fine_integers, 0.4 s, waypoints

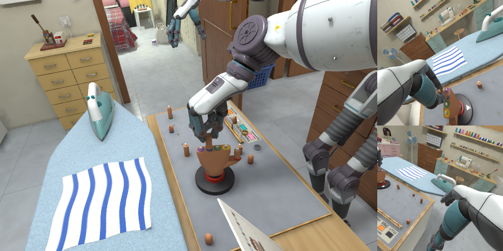R 662 -364 267, -6 25 -97, 97 24 0, 119, tips 21 -14 152, 30 130 154, 6 130 154. L 750 206 188, 2 0 -100, -98 -19 -2, 2, tips 23 -42 153, 24 -74 155, 9 -56 79. Camera 873 661 573, -13 -79 -60, -97 22 -10
66169,-36382,26658,-18050,-23009,-2363,11900,2136,-1352,15194,2989,12960,15360,579,13023,15450,75044,20567,18767,-24148,19882,-165,222,2263,-4249,15283,2382,-7436,15464,852,-5586,7900

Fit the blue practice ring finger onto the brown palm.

66200,-36395,26711,-18049,-23012,-2363,11900,2126,-1344,15195,2996,12954,15362,572,13017,15452,75102,20609,18944,-24150,19882,-135,312,2190,-4171,15304,2388,-7526,15469,851,-5511,7967
